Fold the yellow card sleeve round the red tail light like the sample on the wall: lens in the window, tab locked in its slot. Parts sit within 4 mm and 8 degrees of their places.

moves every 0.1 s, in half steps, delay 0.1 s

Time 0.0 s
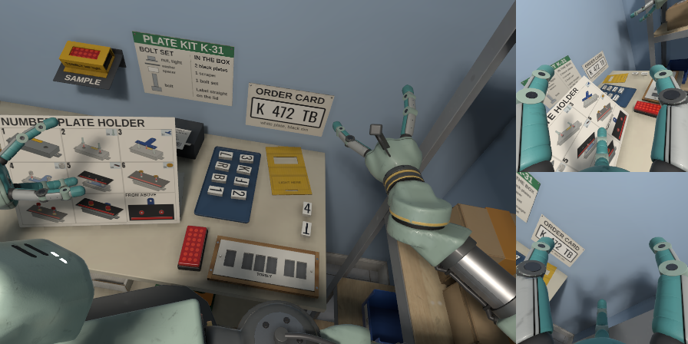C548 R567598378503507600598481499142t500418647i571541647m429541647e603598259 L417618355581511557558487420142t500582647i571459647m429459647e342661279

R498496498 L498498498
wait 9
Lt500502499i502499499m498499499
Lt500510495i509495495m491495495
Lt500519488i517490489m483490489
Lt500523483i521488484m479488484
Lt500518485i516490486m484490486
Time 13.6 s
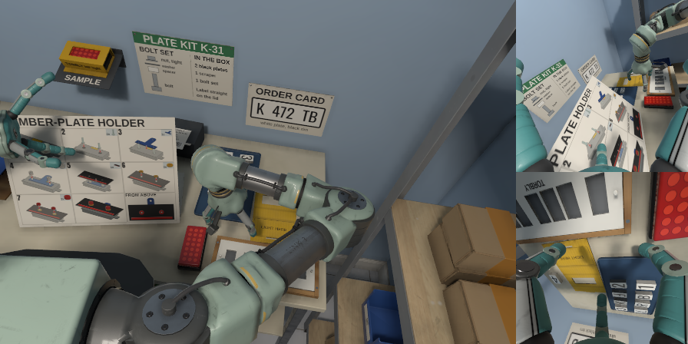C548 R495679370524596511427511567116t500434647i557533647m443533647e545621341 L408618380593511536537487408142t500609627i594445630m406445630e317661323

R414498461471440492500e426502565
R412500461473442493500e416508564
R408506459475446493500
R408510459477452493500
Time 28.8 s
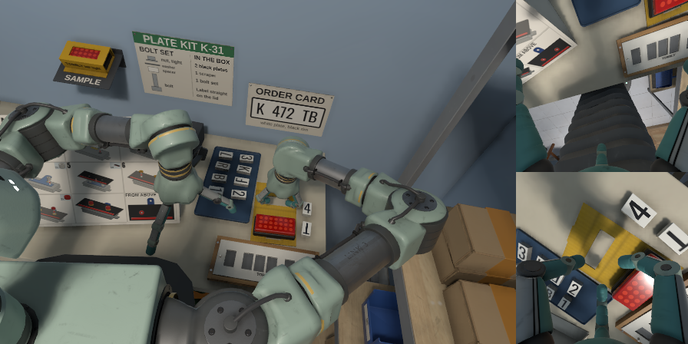C548 R529685399502596529492529405044t500469639i525515639m475514639e573610329 L470652354500600500599500515142t500609627i594445630m406445630e403609366

R502532549514500498500t500501499i498499498m502499498e481520524 L510524515500456500500e504516498
R501534528t500494500i507504500m493504500 L512526518500454500500e510518497
R501532512 L512526518500454500500e508524497
R499530506 L512526518502454500500e510514497
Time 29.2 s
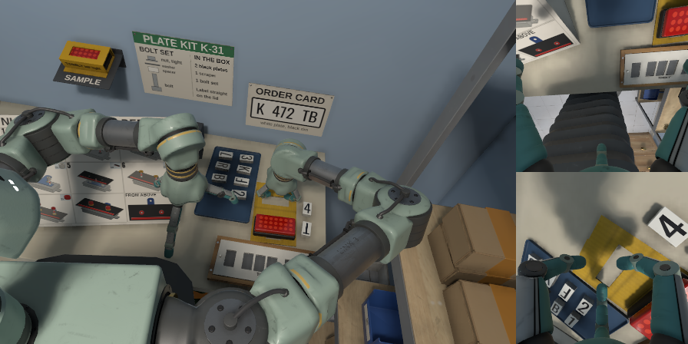C548 R529691404502594533492534406054t500464639i530517639m470517639e570613332 L472657357500600500592500538142t500609627i594445630m406445630e404612365

R500530504t500499499 L512526518502454498500e508518497
R497522508t500500499 L512526518502452498500e508516497
R499512512 L512528518500452498500e506518497
R501504512 L512528518500452500500e508512497
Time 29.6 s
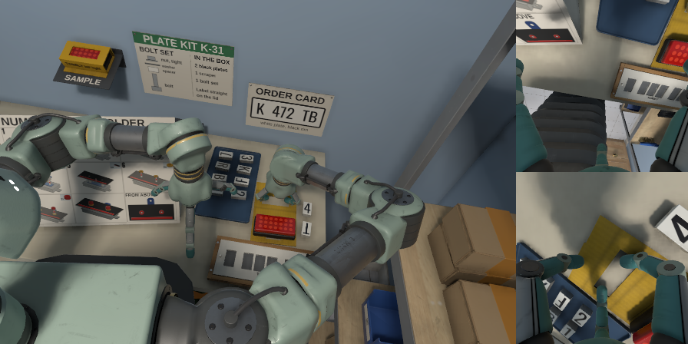C548 R530695406502594534493534406057t500463638i532518639m468518639e569616334 L474662360500600500578500563142t500609627i594445630m406445630e405615365

R501498512502502500500 L512526518500454500500e513516495
R503498512 L512526520500454500500e513518495
R505498513500502500500i501500500 L512526520500454500500e513514495
R503498512500502500500m499500500 L512526520500454500500e513514495
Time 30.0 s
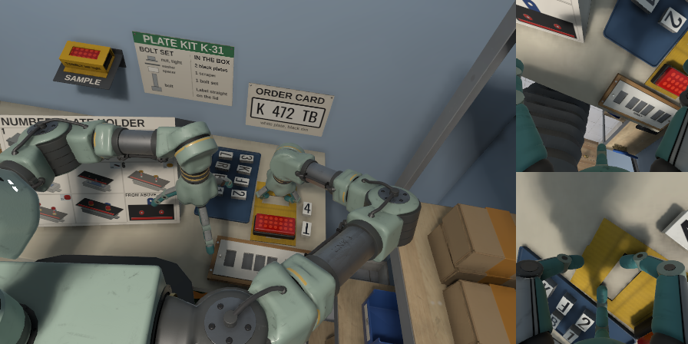C548 R530696408503594534492534406057t500463638i531518638m468518639e568616335 L477667364500600500557500582142t500609627i594445630m406445630e407618364

R503496508 L512526518500454500500e513510495
R498494498 L512528518502454500500e513510495
R497486488t500502498i497498495m503498495 L512526518502454500500
R498472486t500505494i496498494m504498494 L512526518502454498500
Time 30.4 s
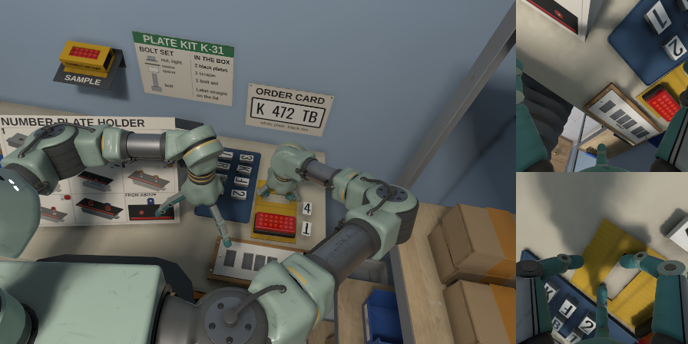C548 R531695409503594534491534406056t500464638i531518637m469518637e568616335 L479672368499600500532500595142t500609627i594445630m406445630e409619364

R497458492496502500500t500505495i496498495m504498495 L512526518500452498500e515516494
R492460503484502500500i497498498m503498498 L512526518500452498500e517512494
R486470514469500502500 L512526520500452500500
R481486522457500503500t500501500 L512526520500454500500e521510492
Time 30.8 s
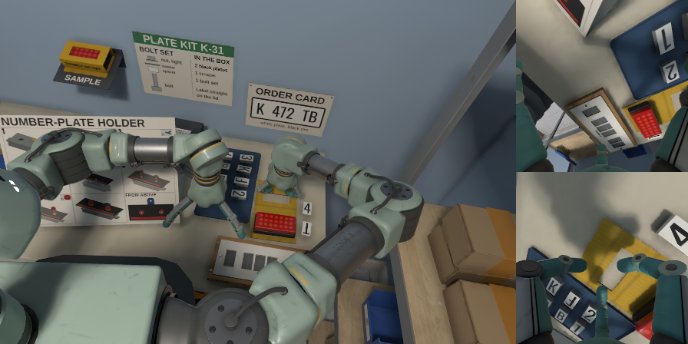C548 R530690409503596526490527404046t500468633i527515632m473515633e566612338 L482677371500600500504500600142t500609627i594445630m406445630e412622363

R479496526451500504500t500501501 L512526520500454500500e521510492
R477500525449500506500i495498498m505497498 L512526518500454500500
R477502523451500506500t500501500i499500500m501500500 L512526518502454500500
R477502519455500505500t500502499i497498499m504498499 L510524515502456500500e519512490
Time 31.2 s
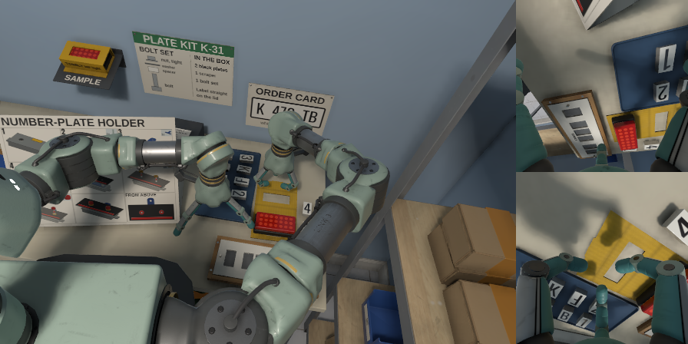C548 R527690413500600497490497401041t500469633i524514631m476514632e552612351 L484682375500600500476500597142t500609627i594445630m406445630e415624361

R480502516463500504500t500501499i502501501m498501501 L508520513502462498500e519506494
R487500508475500503500 L505512509500476498500
L502504504500488500500
hold
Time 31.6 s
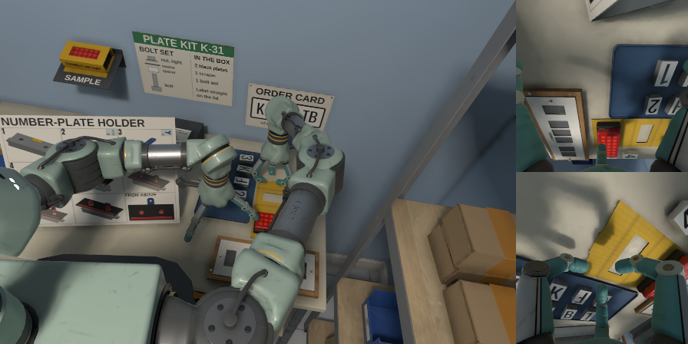C548 R524691415497598479490479403043t500471633i525515632m475514633e537615359 L485685377500600500459500591142t500609627i594445630m406445630e417625360

hold
hold
hold
L496498498
hold
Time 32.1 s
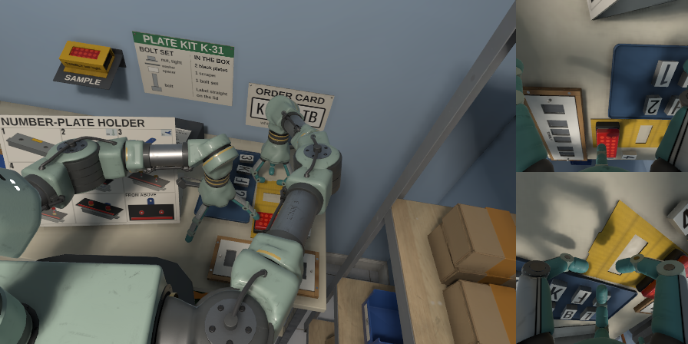C548 R524691415498598479490479403043t500471633i526515632m474514633e537615359 L485685377499600500459500591142t500609627i594445630m406445630e417625360

L496498498
hold
hold
R495512495 L499512492500500498500
R493528493500498498500 L502524486
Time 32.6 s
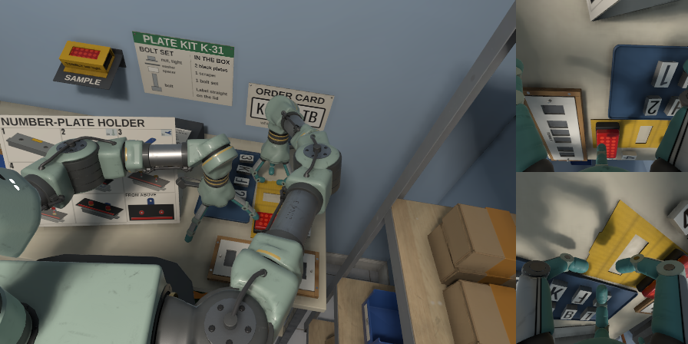C548 R524691415498598479490479403043t500471633i526515632m474514633e537615359 L485686377500600500459500591142t500609627i594445630m406445630e417625360

R493536493 L502530486
R495528493 L503524492
R497516494 L500518496
R497506490 L498516496
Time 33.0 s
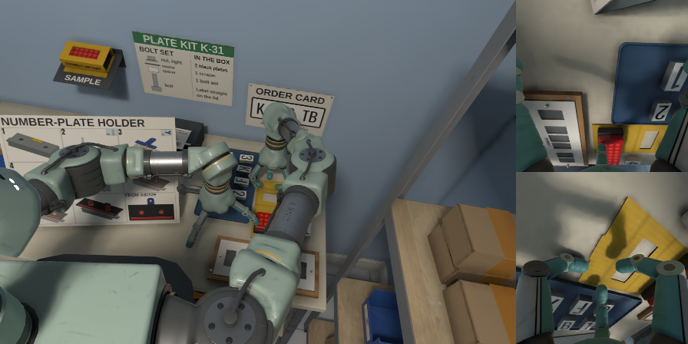C548 R524697415499598479491479403043t500471633i526515632m474514633e536619359 L486691376500600500459500591142t500609627i594445630m406445630e417629359

R497500488 L497516496
R498496486 L496516498m498500499
R497486488 L496518498m498500499
R499476494 L496518498
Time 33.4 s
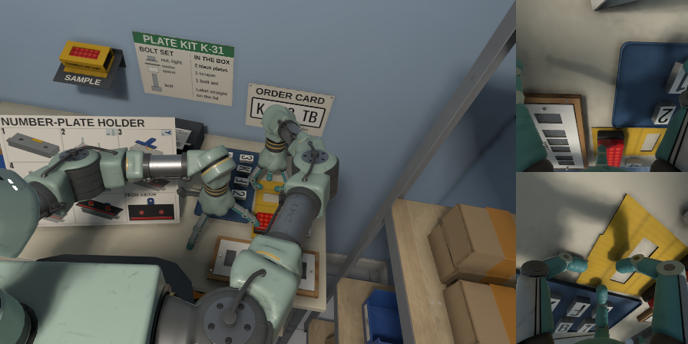C548 R523697413499598479491479403045t500468633i526515632m474514633e538619358 L486693375502600500459501591142t500609627i594445630m403443627e416631359

R500476504
R501486510t500503499
R499502510 Lm503503504
R499516506t500501500 Lm504504504
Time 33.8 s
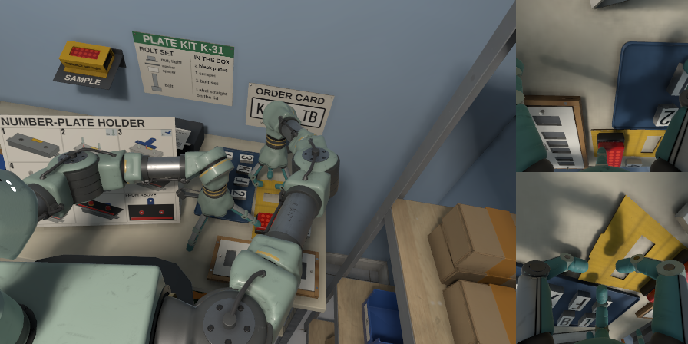C548 R524695415498598479491479403043t500471632i526515632m474514633e536618359 L486694376504600500459502591142t500609627i594445630m401442625e416632359

R498518500t500499500 Lm505504505
R500512498t500499500 Lm506505506
R498504496
Lm505505505
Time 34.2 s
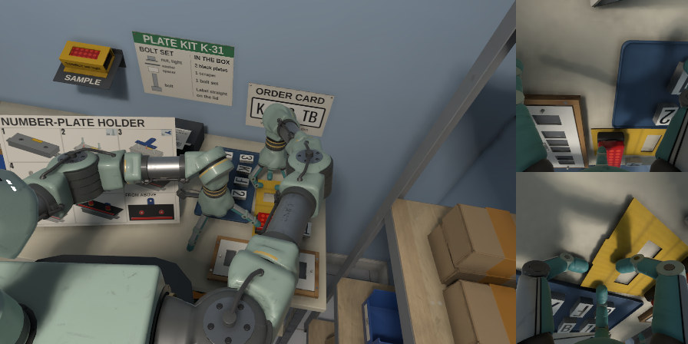C548 R524698415498598479491479403043t500470632i526515632m474514633e534620360 L486694375504600500460502591142t500609627i594445630m403444627e415632359

Lm505505505
hold
Rt500500501 Lm506505505
hold
R499496494
R497494488 L492508499
R498492484
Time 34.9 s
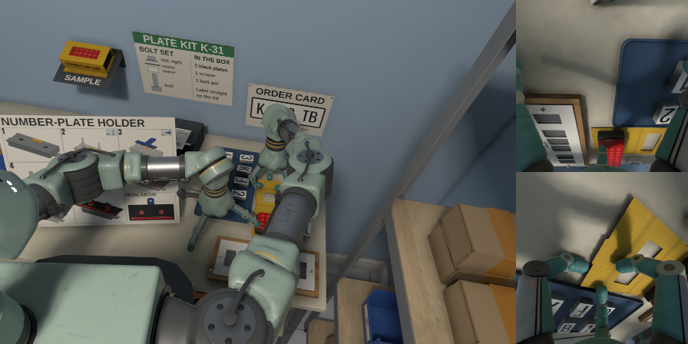C548 R524697415499598479491479403043t500470633i526515632m474514633e535620359 L487693375505600500460502592142t500609627i594445630m404445628e415632359

R498492484
R497490488 Lm506504505
R497486492
R497474492t500502499
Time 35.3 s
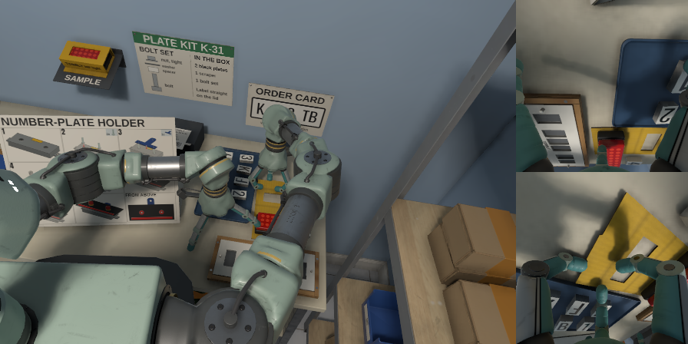C548 R524696413499598479491479403045t500468634i526515632m474514633e538618358 L487693376505600500460502592142t500609627i594445630m404445628e415632359

R497462490e508474499
R498448484t500503498
R496440479t500504498
R495430471494500501500t500505498
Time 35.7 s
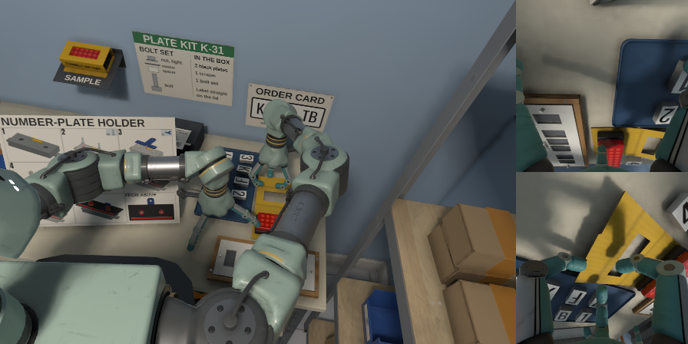C548 R523688411499598479491479403045t500468633i526515632m474514633e542613357 L486693376505600500460502592142t500609627i594445630m405444628e415632359

R494424465488500503500t500505498 Lm505505505
R493422455480500502500
R492426447475500503500
R492432437473500503500t500505499
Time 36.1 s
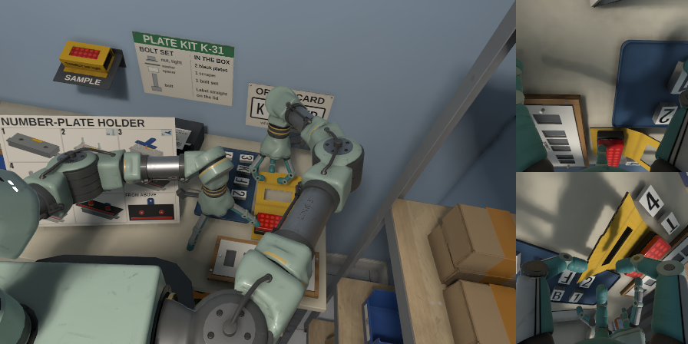C548 R523676405498596471491471405044t500470632i526515632m474514633e545605355 L486693376505600500460502592142t500609627i594445630m405444628e415632359

R491442428473500503500 Lm505506505
R491452422480500502500
R490462416t500499500i502501500m498501500e540466471
R491474410496500500500t500498501
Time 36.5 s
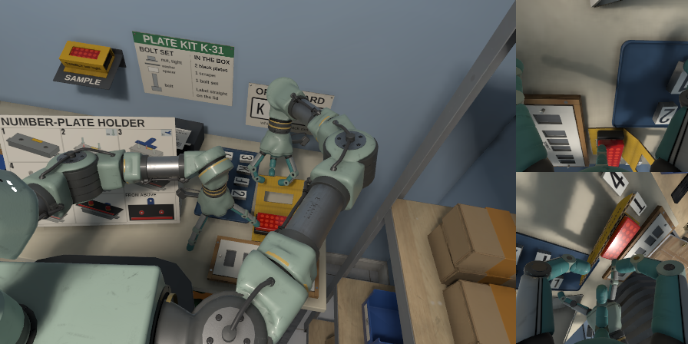C548 R521667392496591460491459409042t500473631i526515632m474515633e551599352 L486693376505600500460502592142t500609627i594445630m405445629e415632359

R489480408504500498500t500496502i503502502m497502502
R489486408512500499500t500492508i505503506m495503506 Lm504505504
R489488410518500500500t500494506i502501503m498502503
R492494418520500498500t500489508i508504510m492505510
